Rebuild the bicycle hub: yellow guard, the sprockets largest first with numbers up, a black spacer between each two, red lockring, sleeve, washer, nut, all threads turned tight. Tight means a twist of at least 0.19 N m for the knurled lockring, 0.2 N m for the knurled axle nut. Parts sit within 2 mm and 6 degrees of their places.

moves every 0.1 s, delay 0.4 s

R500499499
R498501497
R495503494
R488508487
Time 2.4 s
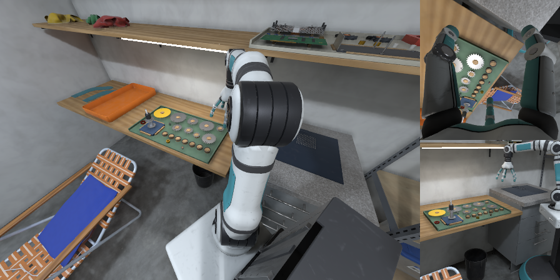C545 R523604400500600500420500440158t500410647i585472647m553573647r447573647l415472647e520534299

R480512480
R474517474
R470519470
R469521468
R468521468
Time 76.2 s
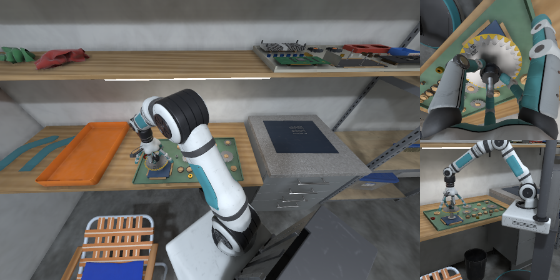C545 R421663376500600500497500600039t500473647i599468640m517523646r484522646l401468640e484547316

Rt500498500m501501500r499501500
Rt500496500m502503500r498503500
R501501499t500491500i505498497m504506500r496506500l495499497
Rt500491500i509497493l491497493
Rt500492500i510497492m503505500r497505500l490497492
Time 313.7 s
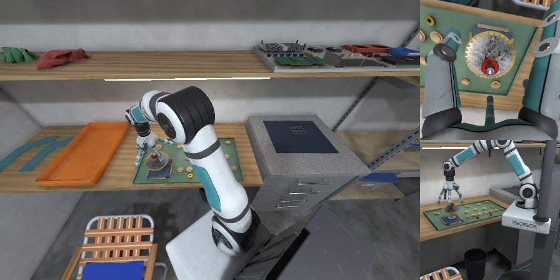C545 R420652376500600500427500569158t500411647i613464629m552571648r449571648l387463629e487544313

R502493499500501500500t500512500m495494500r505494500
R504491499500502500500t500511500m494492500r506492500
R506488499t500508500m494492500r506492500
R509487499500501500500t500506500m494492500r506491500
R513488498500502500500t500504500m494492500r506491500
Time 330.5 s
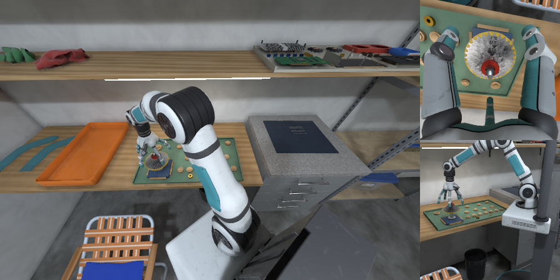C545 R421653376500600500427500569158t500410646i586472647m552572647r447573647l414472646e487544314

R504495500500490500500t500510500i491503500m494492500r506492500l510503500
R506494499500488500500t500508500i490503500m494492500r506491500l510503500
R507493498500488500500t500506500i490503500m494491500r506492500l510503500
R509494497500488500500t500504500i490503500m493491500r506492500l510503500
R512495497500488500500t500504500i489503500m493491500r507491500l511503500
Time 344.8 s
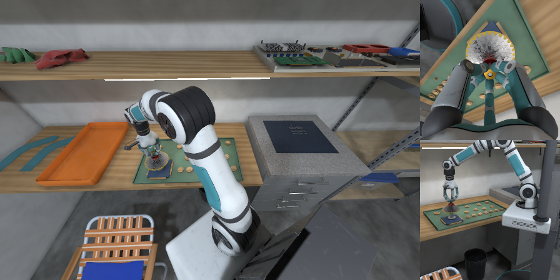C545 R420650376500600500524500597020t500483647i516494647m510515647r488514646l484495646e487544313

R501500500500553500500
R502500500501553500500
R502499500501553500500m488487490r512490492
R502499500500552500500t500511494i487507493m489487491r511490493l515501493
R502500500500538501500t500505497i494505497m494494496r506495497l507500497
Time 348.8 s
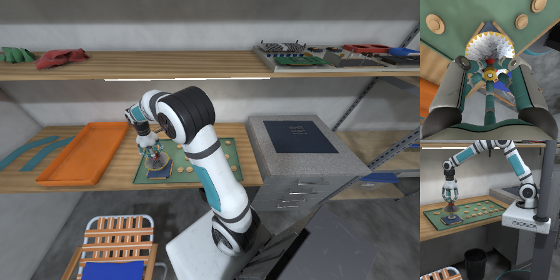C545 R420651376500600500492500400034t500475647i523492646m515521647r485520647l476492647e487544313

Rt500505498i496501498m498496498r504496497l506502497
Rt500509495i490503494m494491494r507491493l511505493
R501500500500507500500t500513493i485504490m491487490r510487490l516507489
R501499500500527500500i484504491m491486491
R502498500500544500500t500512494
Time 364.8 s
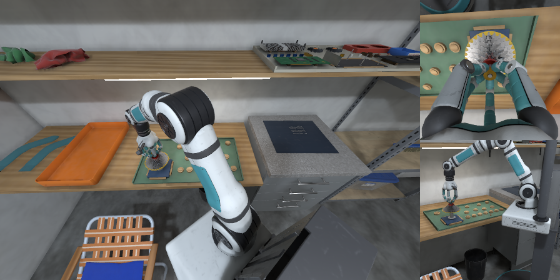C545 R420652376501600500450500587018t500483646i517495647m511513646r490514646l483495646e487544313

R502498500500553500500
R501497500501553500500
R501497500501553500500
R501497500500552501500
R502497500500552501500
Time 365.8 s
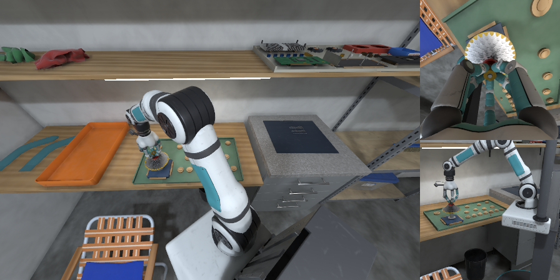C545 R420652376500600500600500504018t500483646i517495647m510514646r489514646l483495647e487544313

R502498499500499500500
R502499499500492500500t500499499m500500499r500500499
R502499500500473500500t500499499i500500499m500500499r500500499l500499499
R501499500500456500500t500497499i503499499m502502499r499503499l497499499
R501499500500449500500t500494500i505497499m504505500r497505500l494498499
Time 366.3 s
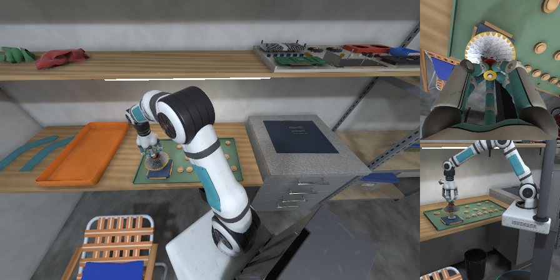C545 R420652376500600500588500453021t500482647i518495647m511515646r489516647l482495647e487544313

R502500499500447500500m504505500l495498500
R502500499500447500500t500497501m502503501r499502501
R502499500500448500500i501500501
R501499500500448500500
R501499500500447501500m500499500
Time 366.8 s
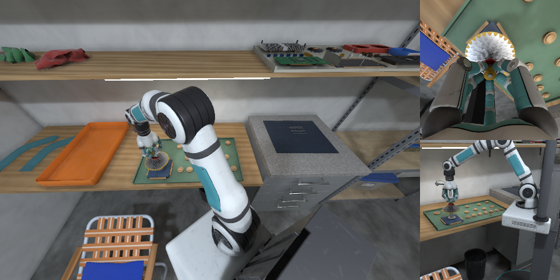C545 R420651376500600500600500507028t500478646i521494646m513518646r487518646l479494646e487544314

R501499500500447501500i499500500
R502499500500448500500
R502499499500448500500
R501499499500448500500
R501499500500447500500
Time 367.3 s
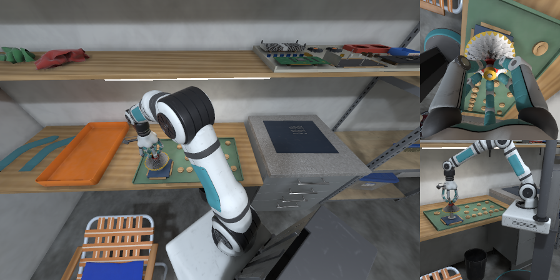C545 R420652376500600500541500591034t500475647i524493647m515520647r486520647l476492646e487544313

R501499500500447500500
R502499500500448500500
R502499500500448500500
R501499500500447500500
R501499500500447500500
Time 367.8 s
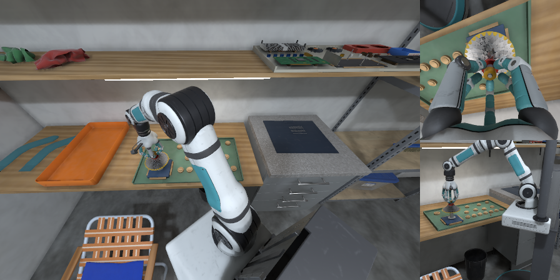C545 R420652376500600500456500590034t500475647i524492647m515520646r486520647l476492646e487544313

R501499499500448500500
R502499499500448500500
R502499500500448500500
R501499500500448500500
R501499500500447500500
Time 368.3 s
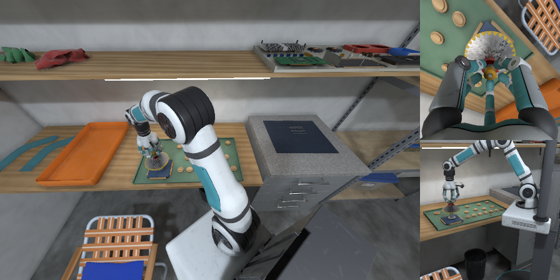C545 R420652376500600500401500514034t500475647i523492647m515520646r486520647l476492646e487544313

R501499500500447500500
R502499500500448501500
R502499499500448501500
R502499499500447500500
R501499500500447500500
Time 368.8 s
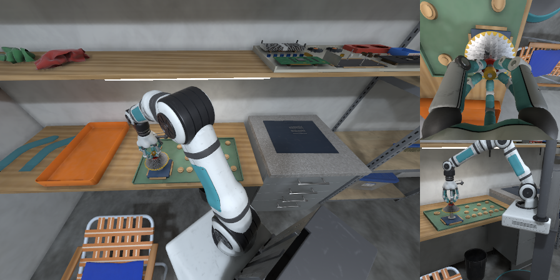C545 R420652376500600500440500420034t500475647i523492647m515520646r486520647l476492646e487544314

R501499500500449500500
R501499500500465500500
hold
hold
R502499500500500501500t500502500i498500500m499500500r501499500l501500500
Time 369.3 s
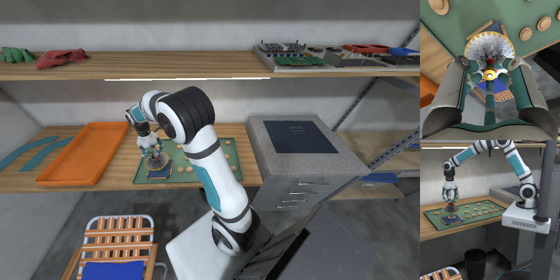C545 R420652376500600500524500403034t500475647i523492647m515520646r486520647l476492646e487544314

Rt500505500i495502500m497497500r503496500l504501500
Rt500508500i492503500m495494500r505493500l507503500
Rt500506500i494502500m494491500r503495500l510503500
Rt500506500i494502500m497496500r504495500l505502500
Rt500500499i499500499m500499500r501499499
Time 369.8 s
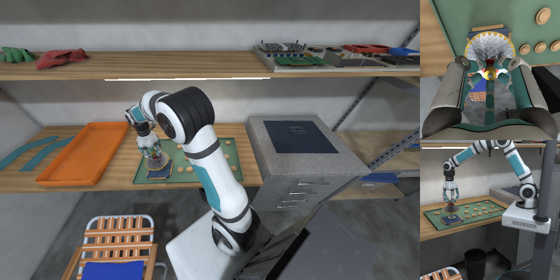C545 R420652376500600500553500415033t500476647i523492647m515520646r486519647l476492646e487544313

Rt500508496i490503495m495493495r507491495l508503495
Rt500514492i482506488m489485489r512484488l517505489
Rt500519489i475508483m485479484r516478483l523508484
Rr515478483
Ri477508485r514478484
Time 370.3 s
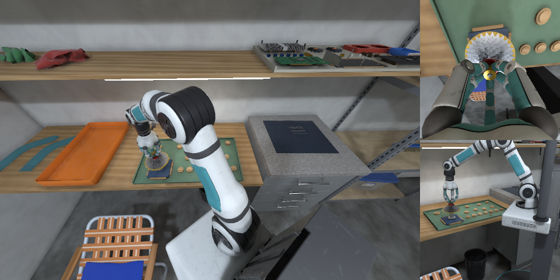C545 R420651376500600500552500415023t500481648i518494648m511516648r489516648l482494648e487544313

Rm487480485l522507485
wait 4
R501497499
hold
Ri477509485r513478484
hold
hold
R502497500500522500500
R502497500500545500500
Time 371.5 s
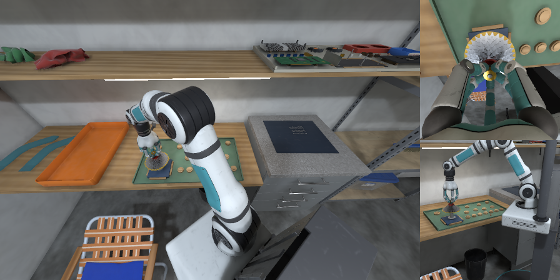C545 R420652376500600500552500415019t500482647i516495646m510514646r490515647l484495646e487544313

R501497500500554500500i478510485r512477484
R501497500500554500500
R501497500500554500500
R501497500500554500500
R501497500500554500500
R501497500500554500500
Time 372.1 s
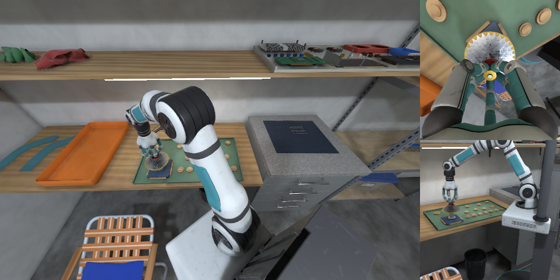C545 R421652376500600500493500400019t500483647i516494646m510514646r490515647l483495646e487544313

R501497500500554500500r511476484l523506485
R501497500500554500500
R501497500500554500500
R502497500500554500500
R502497500500555500500
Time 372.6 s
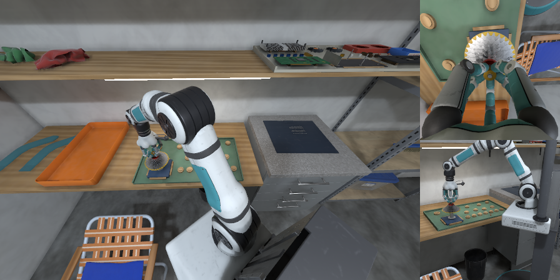C545 R421652376500600500412500452019t500483647i516494646m510514646r490515647l483495646e487544313

R502497500500555500500
R502497500500554500500
R502497500500554500500
R502497500500554500500
R502497500500554501500i478512485l523505485
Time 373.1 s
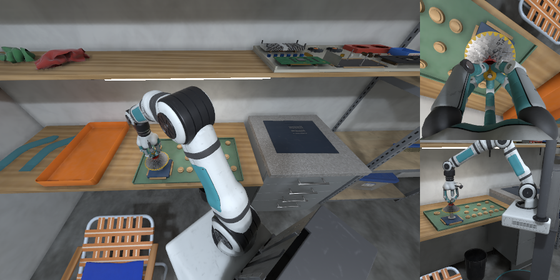C545 R421652376500600500413500549019t500482647i516495646m510514646r490515647l484495646e487544313

R502497500500555501500
R501497500500554500500
R501497500500552500500i479516484m483484485r509475483l523501485
R501497500500548500500i480518484m480485485r509476484l524497486
R501496500500543500500i480520484m479486485l524495486
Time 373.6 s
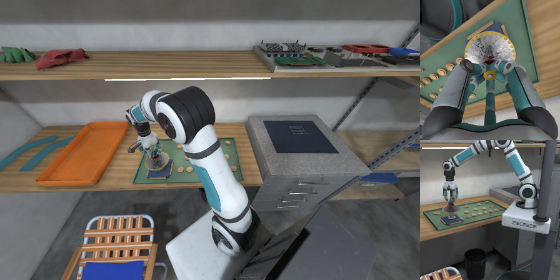C545 R421652376500600500504500600019t500483646i516492647m513512646r491515647l483497646e488544313

R501496500500536500500
R501496500501521500500i481522484m477488485r507476484l525493486
R501496500501508500500i481523483r507475484l525490486
Ri481524483m475489485r506474484l526488486
hold
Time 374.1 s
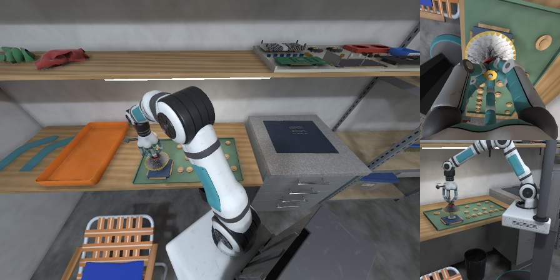C545 R421652376500600500572500570018t500483646i515489647m515510646r492515646l483500645e487544313

R502497500500500500500t500513493i483517487m482489489r508482489l521493489
R502497500500494500500t500504498i494505497m494497497r502493497l507498497
R502496500500489500500t500499500i500499500m501500500r500501500l500501500
R501496500500492500500l499500500
R501496500i500500499m500500499r500500499
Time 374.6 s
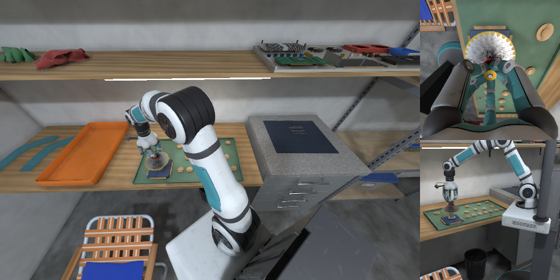C545 R421652376500600500579500562018t500483646i516491647m514510646r492515646l483500646e487544313

R502494500t500500499i500500499m500501499r500500499l500499499
R502492500t500498499i503500499m501503499r499502499l498499499
Rt500493499i508500499m502507500r495505499l494495499
Rt500492500i509501500m502509501r494506500l493494501
R501499500i507502500m500508501r495504500l495494501
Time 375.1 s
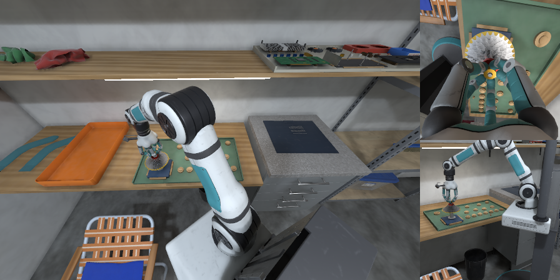C545 R420651376500600500571500570023t500481647i517489647m516511646r491517647l481500646e487544313

Rt500498501r497502501
R501498499t500498500i502501500m500504500r498501500l498497500
R502494499t500495500i505499500m502505500r496504500l495497500
R502489499t500492500i508498500m504507500r494507500l492496500
R502479499t500491500i509497500m505508500r494508500l491497500
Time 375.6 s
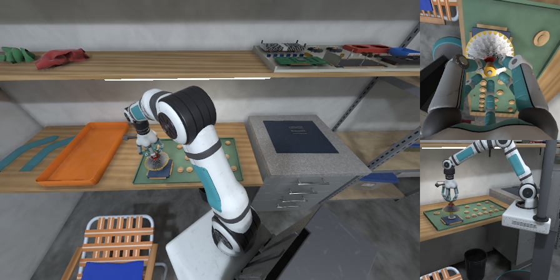C545 R420649376500600500571500570038t500473646i526491646m517521646r485522646l475493646e488544313

R504472497
R510469492
R516472486
R518478485i501500500
R516484486
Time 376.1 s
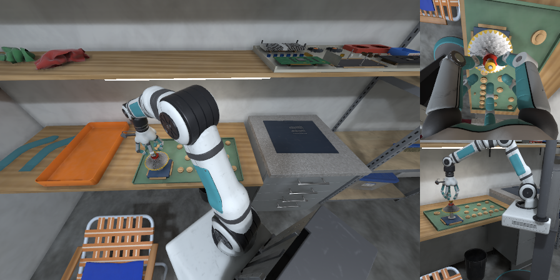C545 R421643376500600500571500570055t500464647i533489646m520528646r479529646l467489646e489543311

R512490490
R508494494
hold
R502498499
hold
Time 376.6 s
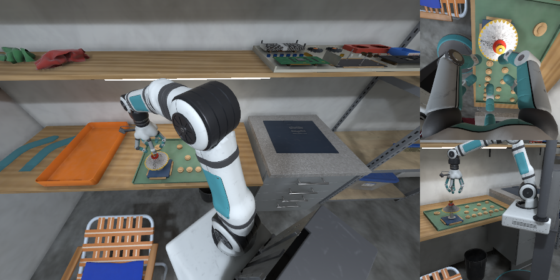C545 R428631370500600501571500570059t500462646i536488646m522530646r478531646l464489646e498537303

hold
hold
hold
hold
hold
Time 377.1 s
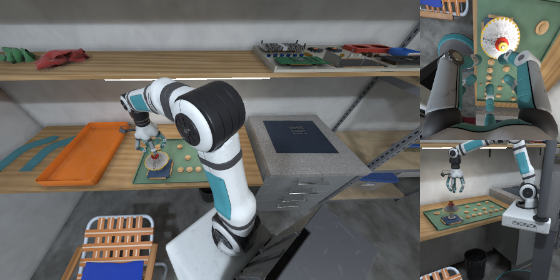C545 R429630369500600500571500570059t500462646i536488646m522530646r478531646l464489646e499537302

hold
hold
hold
hold
hold
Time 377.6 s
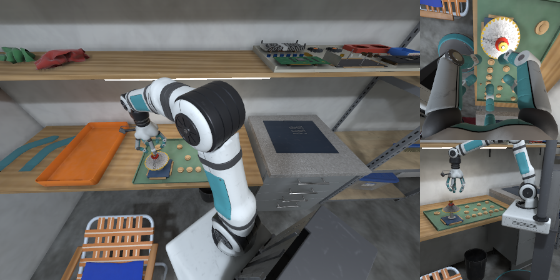C545 R429630369500600500571500570059t500462646i536488646m522530646r478531646l464489646e499537302

done
